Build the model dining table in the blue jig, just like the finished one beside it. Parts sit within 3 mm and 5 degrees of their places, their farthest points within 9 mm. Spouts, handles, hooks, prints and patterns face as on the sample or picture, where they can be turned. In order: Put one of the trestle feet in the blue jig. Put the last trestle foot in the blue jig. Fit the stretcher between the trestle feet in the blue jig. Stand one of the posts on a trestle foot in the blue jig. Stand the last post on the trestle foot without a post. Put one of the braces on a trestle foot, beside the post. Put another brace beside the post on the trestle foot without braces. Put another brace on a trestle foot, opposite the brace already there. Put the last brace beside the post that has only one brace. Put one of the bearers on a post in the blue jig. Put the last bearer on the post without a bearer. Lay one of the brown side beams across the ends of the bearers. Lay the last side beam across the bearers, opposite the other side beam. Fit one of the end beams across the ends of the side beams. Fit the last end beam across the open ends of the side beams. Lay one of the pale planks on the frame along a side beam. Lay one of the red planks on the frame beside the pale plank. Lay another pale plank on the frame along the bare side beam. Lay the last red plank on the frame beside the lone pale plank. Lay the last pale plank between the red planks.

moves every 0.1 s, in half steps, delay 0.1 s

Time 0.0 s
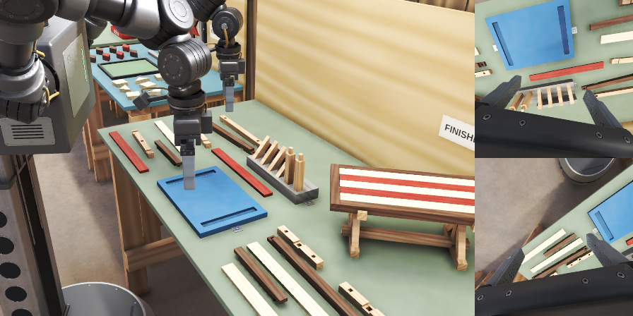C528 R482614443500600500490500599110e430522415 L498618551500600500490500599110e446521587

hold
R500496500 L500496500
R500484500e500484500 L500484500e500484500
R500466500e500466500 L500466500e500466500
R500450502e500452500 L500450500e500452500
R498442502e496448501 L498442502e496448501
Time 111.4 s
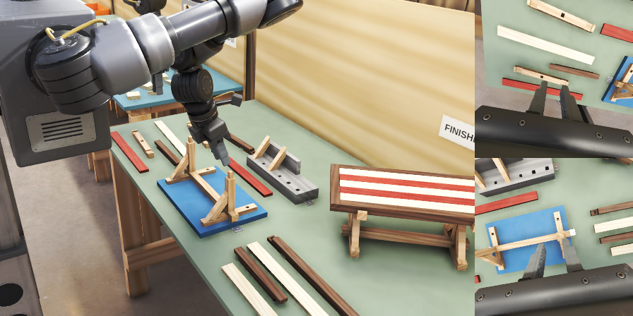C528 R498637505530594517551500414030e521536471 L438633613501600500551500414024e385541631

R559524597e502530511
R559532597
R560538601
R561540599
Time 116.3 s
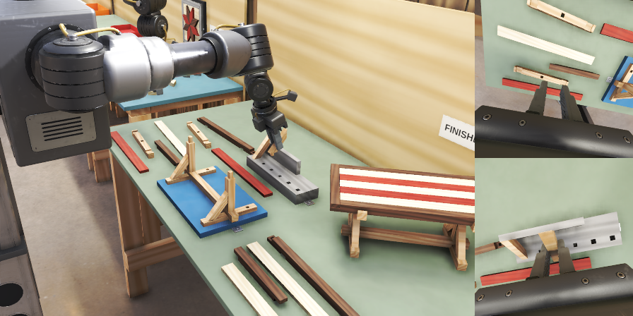C528 R535655559529594517551500414015e510566491 L438633613501600500551500414024e385541631

hold
hold
R500502500
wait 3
R499498496502506502500
R496498491503514505500
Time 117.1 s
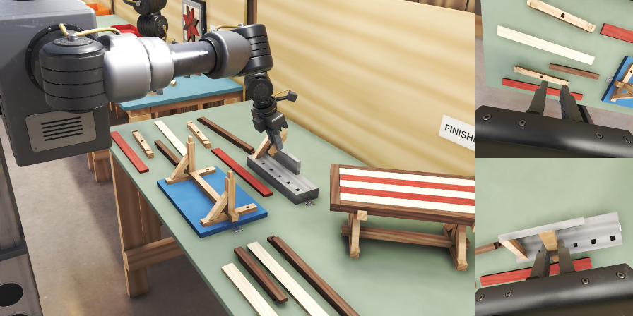C528 R535656559529594517551500414015e510566491 L438633613501600500551500414024e385541631

R493496482504524509500
R492494478504532511500
R490492476506536513500
R488494475505538515500
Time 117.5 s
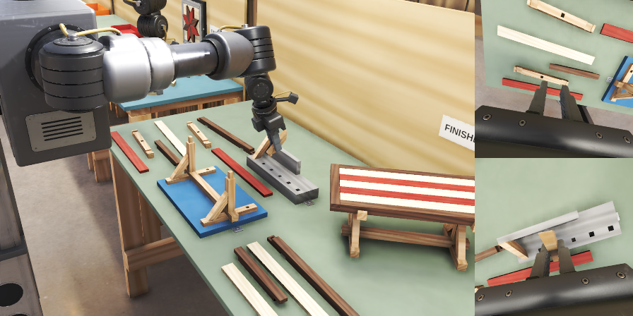C528 R534655556527595516538504408015e512566489 L438633613501600500551500414024e385541631

R488494475505538515500
R488494475504540513500
R488494475504540513500
R488494475504540513500
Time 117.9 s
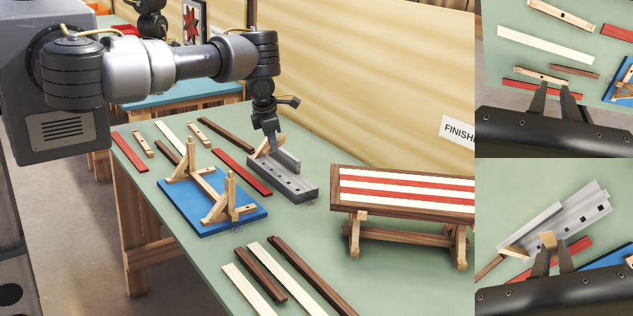C528 R531654551521597512509511401015e515567485 L438633613501600500551500414024e385541631

R489494473504540513500
R487494473502538513500
R488494475502538513500e510488490
R488492477502540513500e508472489
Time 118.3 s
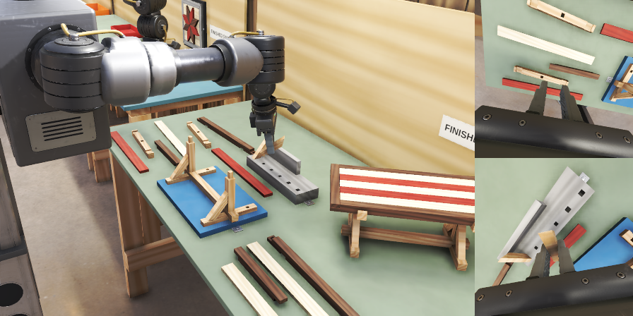C528 R529653547517598510484513402015e517568482 L438633613501600500551500414024e385541631

R490492476500542510500e507474493
R489492473500540510500e510480490
R487494473500540510500e510476490
R488490475500540510500e508470489
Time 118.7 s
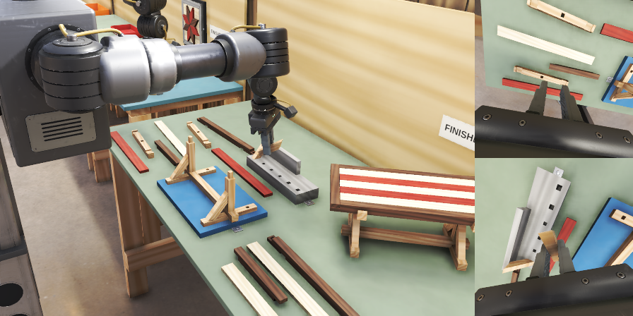C528 R527652542512599507457511410015e519564480 L438633613501600500551500414024e385541631

R488492475498540512500e505470495
R488494475498540512500e506478491
R488494475496540509500e506484489 Le500500500
R488494475496540509500e508486489
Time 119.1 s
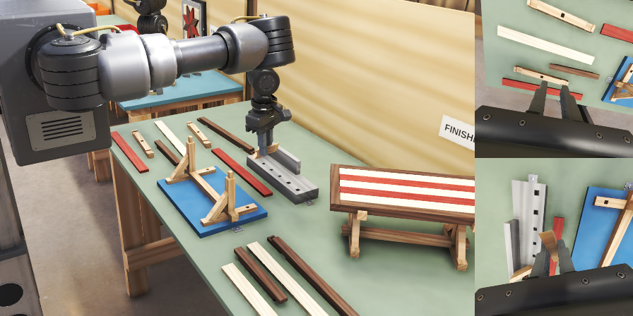C528 R524650537506600504434507425015e520558478 L438633613501600500551500414024e385540631

R488492475496542509500e508490487
R488490475497540507500e509486485
R487494473495540507500e506486489
R488492475495540507500
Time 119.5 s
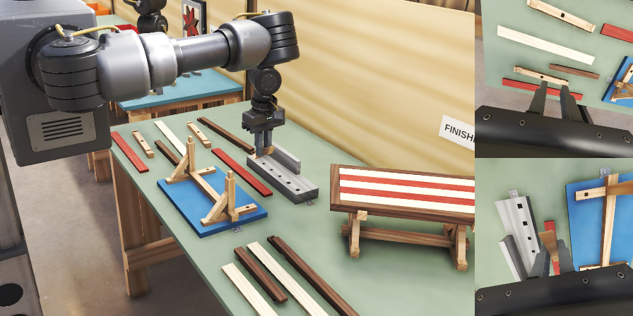C528 R522649532501600500416501446015e522556476 L438633613501600500551500414024e385541631

R490492476495542507500e509492485
R488494475495542507500e507488487
R490492476493540507500e506488489
R488492475493540507500e509494485
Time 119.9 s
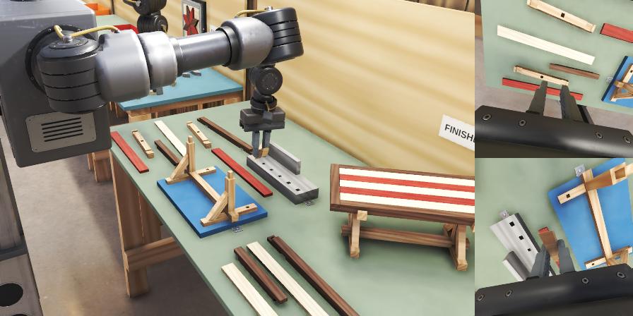C528 R520647527495600497403495475015e523553473 L438633613501600500551500414024e385541631

R486494475493540507500e507492487
R488494475493540507500e507486485
R489492473491540506500
R489492473491540506500e507492485
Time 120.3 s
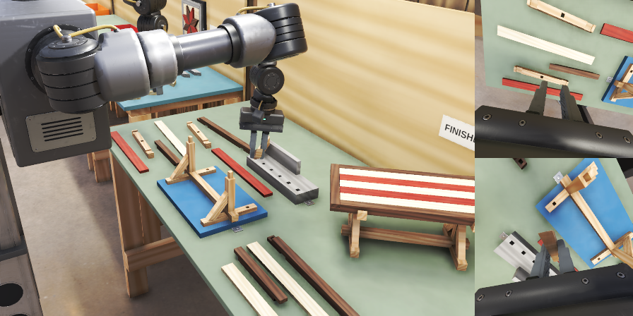C528 R517646523490599494400490499015e524552471 L438633613501600500551500414024e385541631

R486492475489540506500e507488487
R488492475489540504500e507492487
R488492475489540504500e507502487
R488494475489540504500e507494485
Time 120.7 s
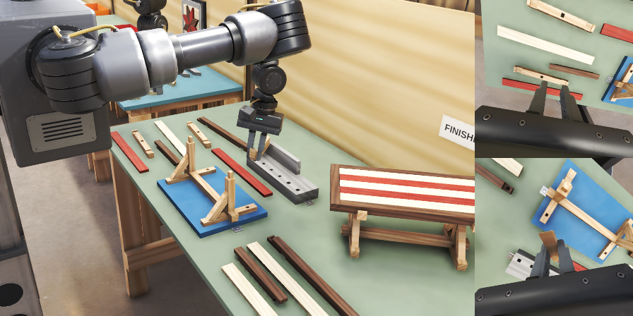C528 R515644518485598491404488527015e525550468 L438633613501600500551500414024e385541631

R488494475487540504500e504484489
R490492476487540504500
R488490475487538504500
R488492475487538504500
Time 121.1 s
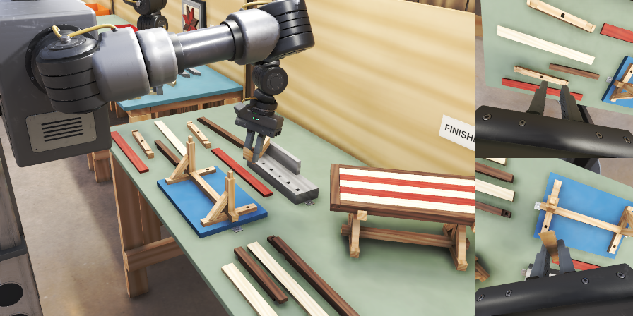C528 R513643513479597488418489556015e527549465 L438633613501600500551500414024e385541631

R488492475486538501500e507498485
R488492475486538501500e501490492
R490492476486536501500e502484490
R490494480487534502500
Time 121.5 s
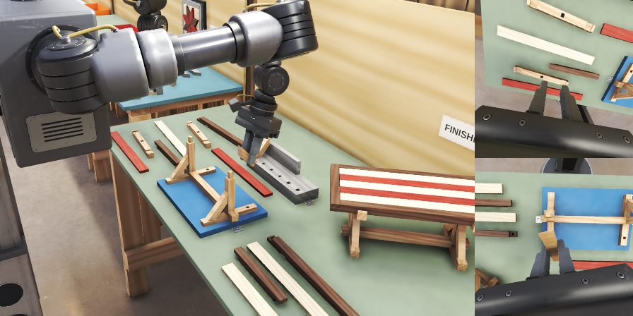C528 R511641508475596485433494574015e528549463 L438633613501600500551500414024e385541631

R493498482489526502500
R494506489492518500500
R497526493496510501500
R498550498498504500500
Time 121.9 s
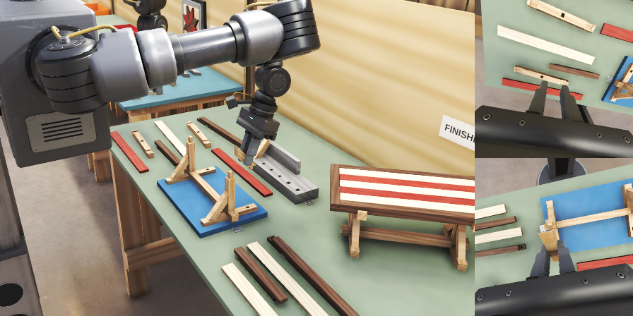C528 R509641505471594483448499585015e528549461 L438633613501600500551500414024e384541631

R500576498
R500588500
R500584498
R500568500
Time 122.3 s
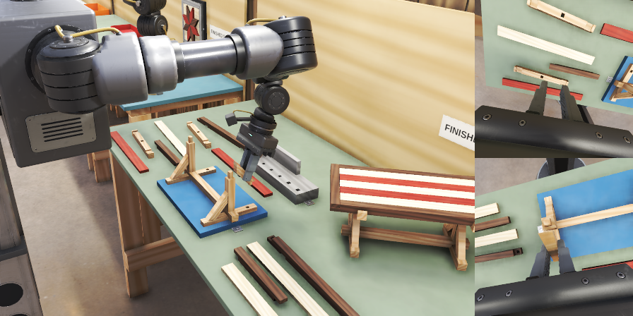C528 R509654505470594482449500586015e528559463 L438633613501600500551500414024e384541631

R500550498
R500530500
R500514500
hold
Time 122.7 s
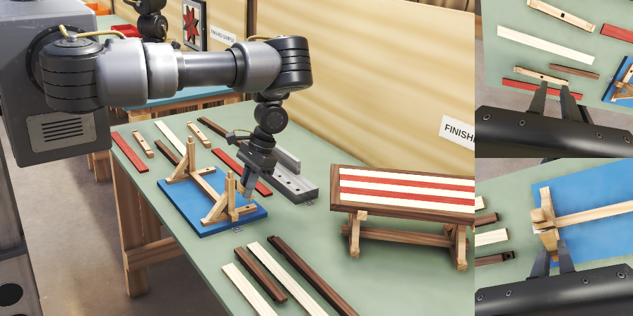C528 R509665505471594483449500586015e528566464 L438633613501600500551500414024e385541631

hold
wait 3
R496504499
R494510497
R493516497
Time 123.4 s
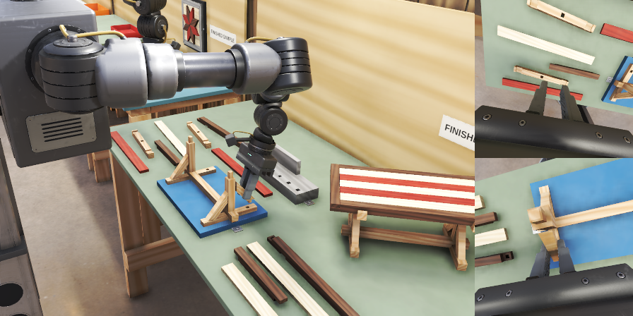C528 R509666505471594483449500586015e527567464 L438633613501600500551500414024e385541631

R494516497
R496514497
R498514500
R500514500
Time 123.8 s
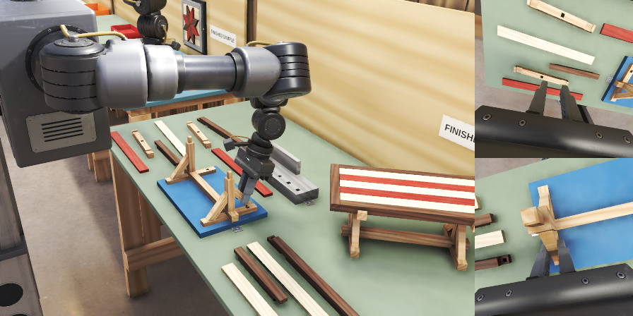C528 R508669504471594483449500586015e527570464 L438633613501600500551500414024e385541631

R500516500
R500518498
R500520498
hold
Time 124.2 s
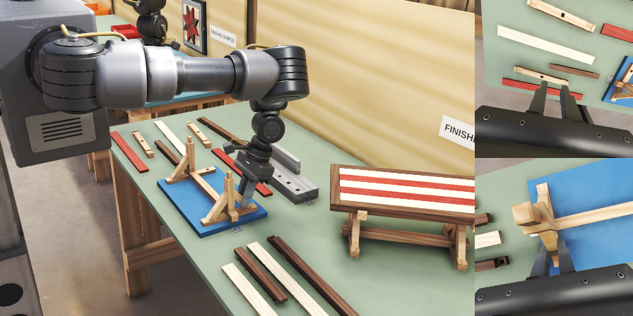C528 R508671504471594483449500586015e527572465 L438633613501600500551500414024e385541631

hold
hold
R500502500
R500500500500500500510
R498498500500500500509
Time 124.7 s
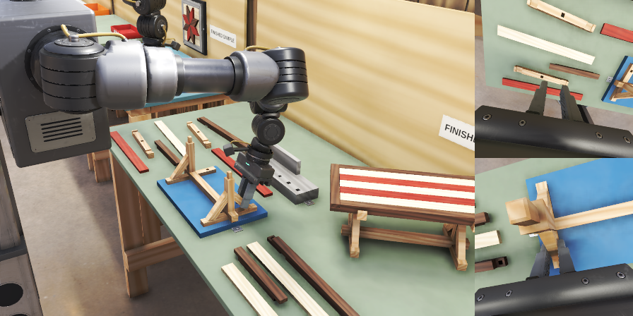C528 R508672504471594483449500586015e527572465 L438633613501600500551500414024e385541631

hold
R500498498
hold
hold
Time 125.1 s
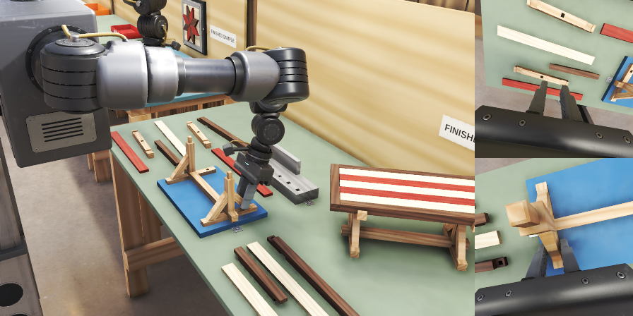C528 R508672504471594483449500586024e527572465 L438633613501600500551500414024e385541631

R500500500
hold
hold
R500490500 L509502496500500500506
R500478500 L520506492500500498500
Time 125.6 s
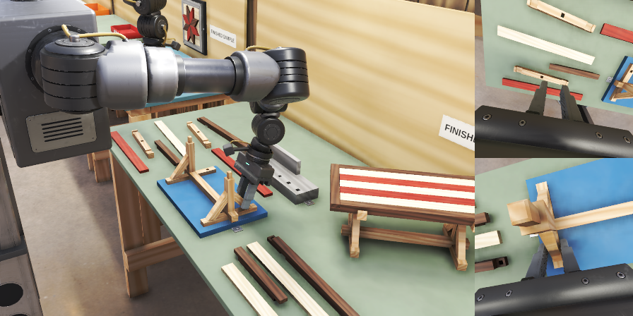C528 R508672504471594483449500586024e527572465 L438633613501600500551500414024e385541631

R500464500 L540512481503500496500
R500456500 L558518474505500495500
R500448500 L580522464506500491500e582504485
R500448498 L593526459506500489500e592504479
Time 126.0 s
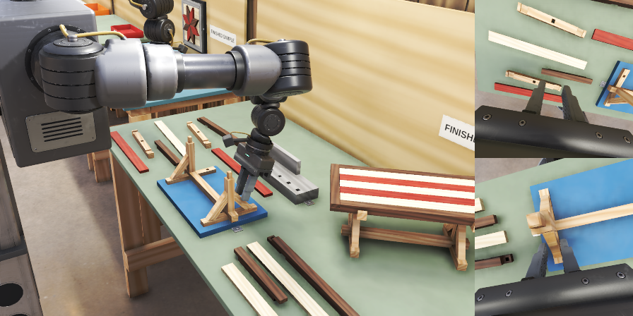C528 R508664504471594483449500586024e528568463 L447636609503600502551500414030e392541630

R500448498 L600528454506500489500
R503450494 L602530454506500489500
R507454487502494500500 L602530454506500489500
R513460474506488499500e513460466 L602530454506500489500
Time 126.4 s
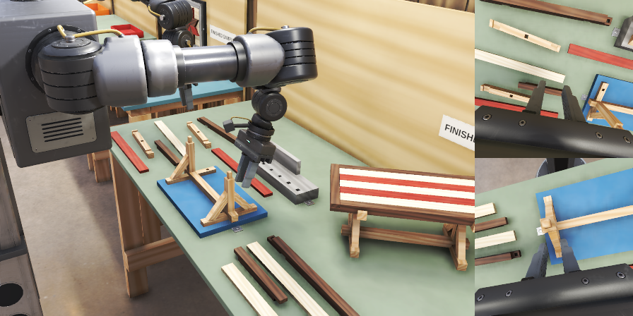C528 R508654503471594483449500586024e529561461 L466641600510599506552500414030e411543625

R521470453511478498500 L602530454506500489500
R530476436513472496500 L602528454506500489500
R536478427513468494500 L602530454507500487500
R539476424513466494500 L603528452507500487500
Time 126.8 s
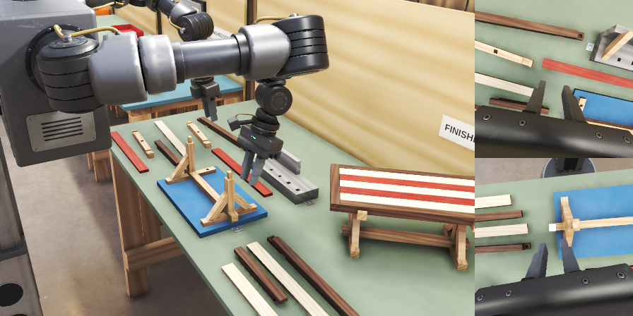C528 R514648492476596486434495575024e533553447 L489648590518598511552500414030e433550613

R539476424513464494500 L600530454506500489500e577526435
R537476423513464494500 L600528458506500489500
R537476423514464492500e503468409 L591524462506502489500
R537474423512464492500e499468410 L580522464506502491500
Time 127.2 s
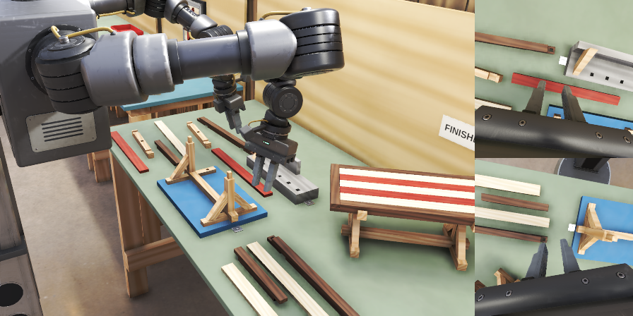C528 R521643477484598491418492556024e535547429 L508654581525596515552500414030e447556600

R537474423512464492500e492468411 L566518472505500493500
R536476425510464492500e490478411 L551516479505500493500
R536476425510464492500e485480408 L533514488503500494500
R537474423508464491500 L518510493
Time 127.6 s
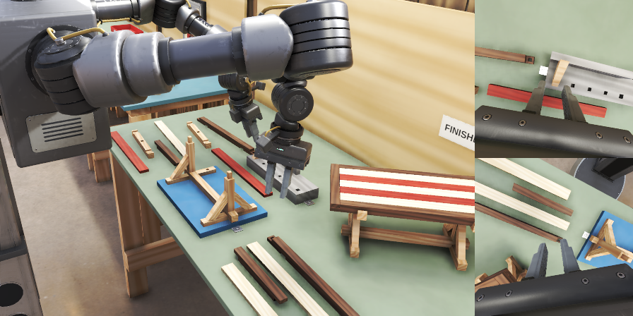C528 R528639464490599494407493536024e534543416 L518657577528594517551500414030e453559592

R534476429508466491500 L506506499
R533478435506468491500
R526482446505474493500
R522486459503480493500
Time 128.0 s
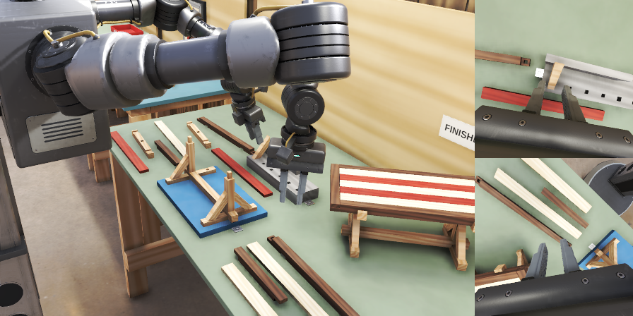C528 R534634450497600498401497514024e529540398 L520658576529594517551500414030e455561591

R515492472503486494500
R509494483501490496500
hold
R500498498
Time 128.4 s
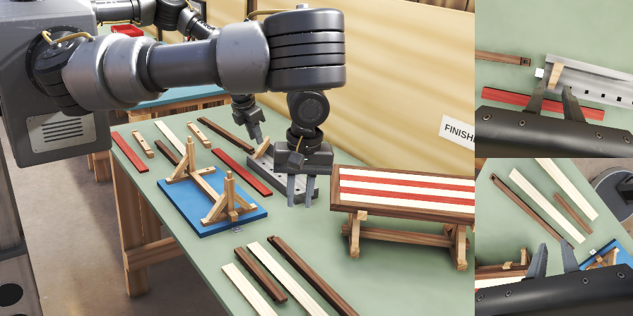C528 R537633445500600500400500505024e526540390 L520658576529594517551500414030e454561591

hold
hold
L502510500
L504520503
L507534505
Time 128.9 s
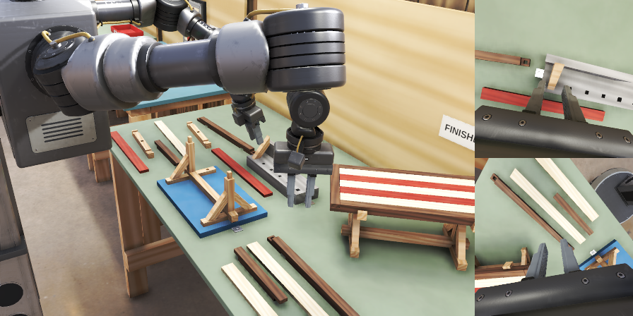C528 R537633445500600500400500505024e526540390 L520659576529594517551500414030e455561591

R500500500 L511538508500502498500
L513542508
L511538508
L509530506
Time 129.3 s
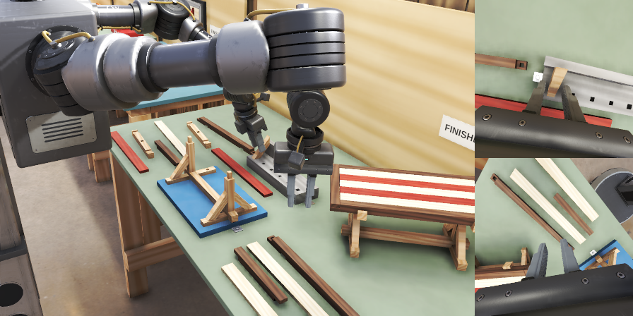C528 R537633445500600500400500505024e526540390 L522667578530594517551500414030e455567589

L507520503
L504510501
hold
hold
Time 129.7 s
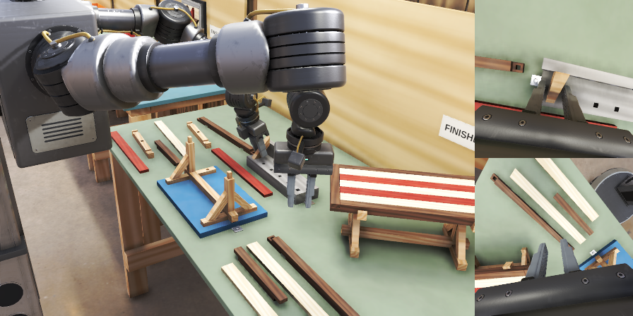C528 R537633445500600500400500505024e526540390 L524671578530594517551500414030e456571587

L500500502500500500470
hold
hold
hold
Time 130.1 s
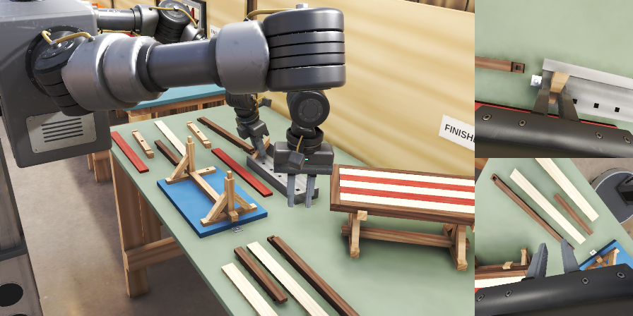C528 R537633445500600500400500505024e526540390 L524671579530594517551500414015e456571587

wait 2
L498492500
L498480500
L500460500
L500446500
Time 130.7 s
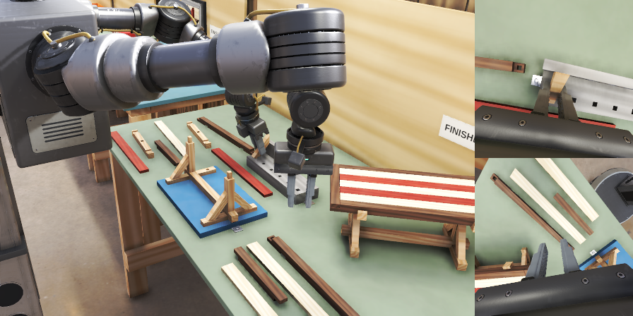C528 R537633445500600500400500505024e526540390 L524667579530594517551500414015e456568588

L500442500
L498448500
L500462500
L500476500
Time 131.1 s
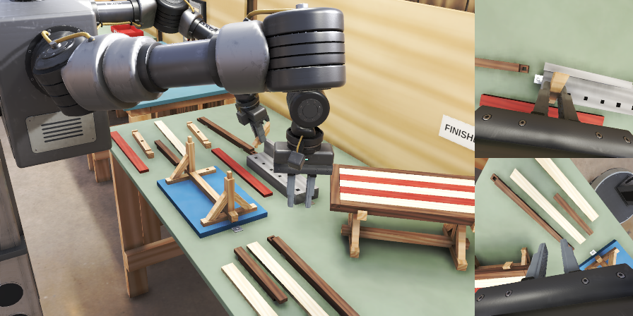C528 R537633445500600500400500505024e526540390 L523658578530594517550500414015e455563590

hold
hold
hold
L496498497498494500500
L493498497496486501500
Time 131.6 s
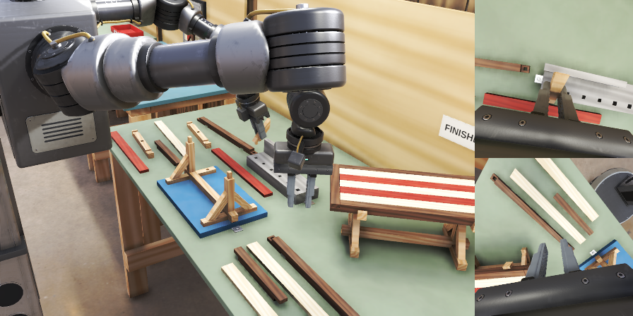C528 R537633445500600500400500505024e526540390 L524656579530594517551500414015e455560590

L487496493492476500500
L483496491487468502500
L481494490486464501500e497498506
L479494490483462503500
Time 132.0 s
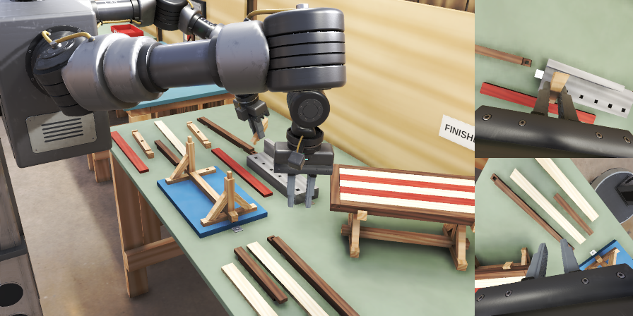C528 R537633445500600500400500505024e526540390 L522655577527595516562496422015e454561591

L479492490486462501500
L478494490485460503500
L479492490487460504500
L481492492487460504500
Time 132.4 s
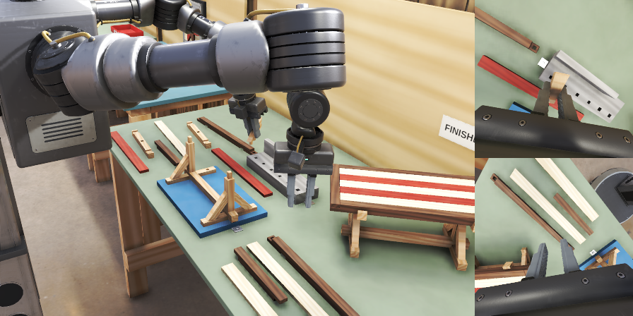C528 R537633445500600500400500505024e526540390 L517654575522597513580489442015e453561592

L481492490489462504500
L479494490489462504500
L478494490489460504500
L479494490489460504500
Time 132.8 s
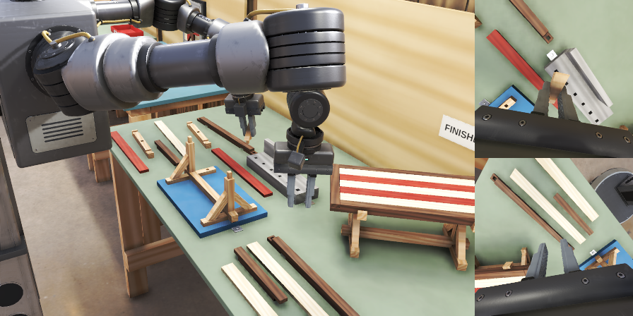C528 R537633445500600500400500505024e526540390 L513652573516598510594488469015e452563594

L479494490489460504500
L479494490489460504500e497500506
L479494490491460504500e500488502
Re500498498 L479492490493460507500e502480498
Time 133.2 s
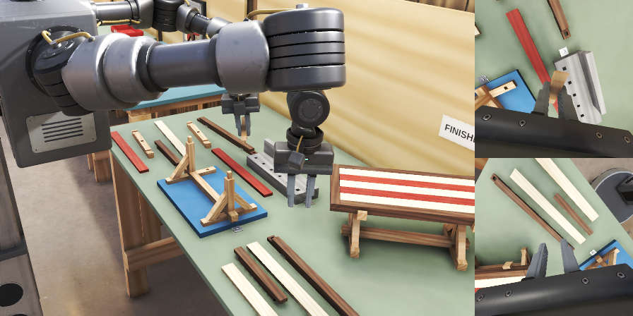C528 R537633445500600500400500505024e526540390 L510651572512599507599489494015e452563595

Re500498500 L480492488493460507500e503476496
L479492490493460507500e502472498
L479492490493460507500e500474500
L479494492493460507500e500484500
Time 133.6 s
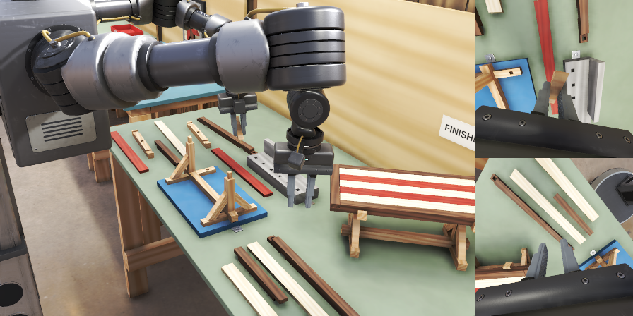C528 R537633445500600500400500505024e526540390 L505650569506600504597494525015e452558594

L479494490493460507500e498484500
L481492490495460507500e500484500
L478496490494458509500e498492502
L481488490496460509500e500488500
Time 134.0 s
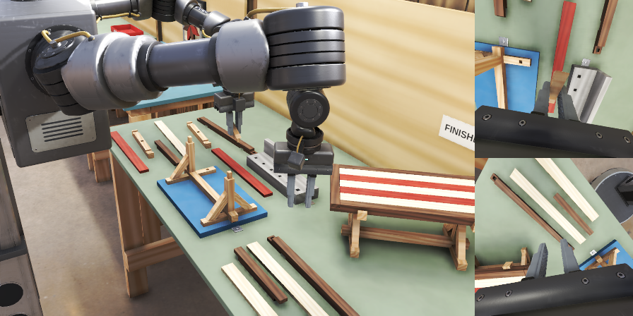C528 R537633445500600500400500505024e526540390 L502649568501600500588499548015e452556594

L477494492496460509500e500488498
L479490490497460507500
L478494490496458509500
L479494490498460510500e497496504
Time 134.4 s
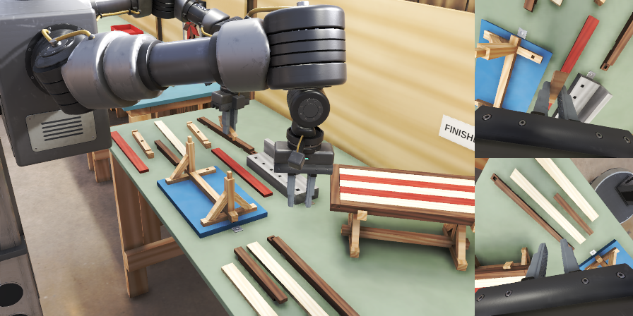C528 R537633445500600500400500505024e527540390 L498647566496600497571505570015e452553594

L481492490498460510500e501486496
L480492488500460510500
L480492488500460510500e500492498
L479494490500460510500e500490498
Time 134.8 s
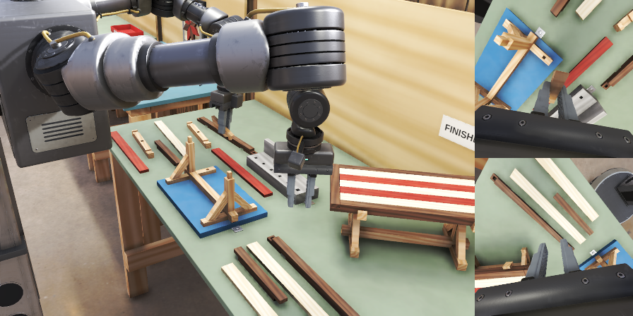C528 R537633445500600500400500505024e526540390 L494646564490599494549510587015e451552594

L479492492500460510500e498492502
L479492492500460512500e497496504
L479492490502462513500e498488502
L479492490502460513500e501488496
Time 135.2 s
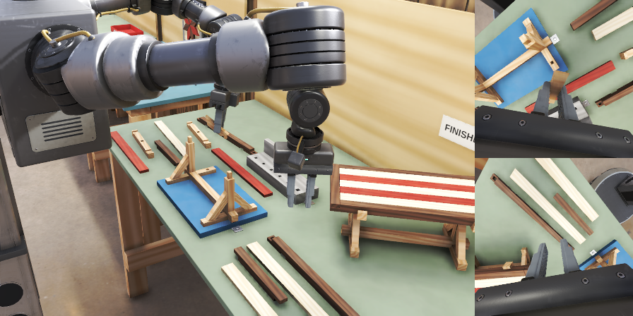C528 R537633445500600500400500505024e526540390 L490644562485598491523512597015e451551595

L480492488502460513500e498492502
L479492490504460513500e497502506
L479492490504462513500
L479492490504462513500e497498504
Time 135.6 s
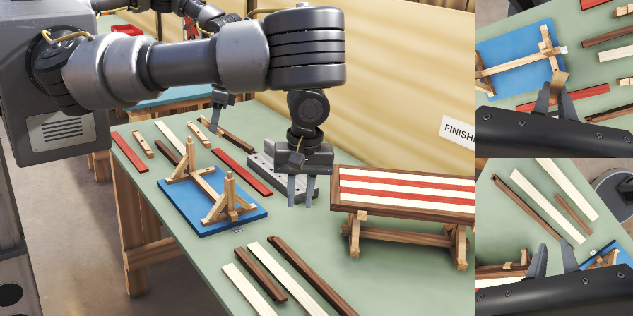C528 R537633445500600500400500505024e526540390 L486643560480597488495511599015e451549595

L479492490504462513500e498492502
L479492490506462513500e498490502
L481492490506464513500
L483494493506466513500
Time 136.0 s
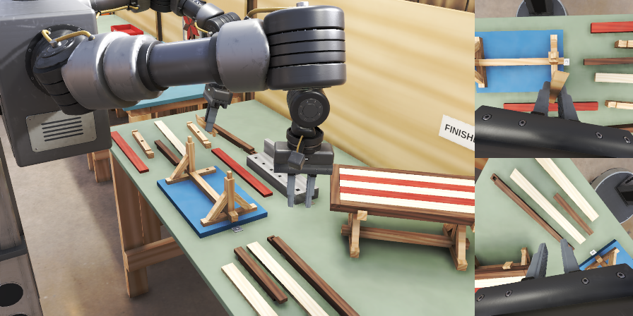C528 R537633445500600500400500505024e526540390 L482641558475596485468507595015e450549595

L487498493504474511500
L491506496503482507500
L494526497501490504500
L496550499
